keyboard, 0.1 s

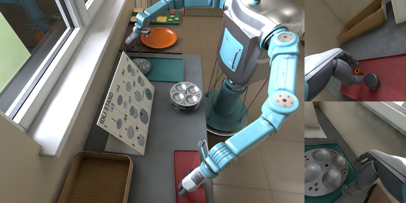R -157 746 971, 6 99 -16, -94 0 -35, 51, tips 17 -3 123, 21 93 125, 6 34 76. L 116 781 156, -4 100 -3, 80 5 59, 34, tips 15 -22 124, 24 -71 126, 7 -71 125. Base. Camera 810, -3 80 60, 100 3 0

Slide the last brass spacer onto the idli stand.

R> x1 L> x2 thumb 0 -3 0 index 1 3 0 middle 0 3 0
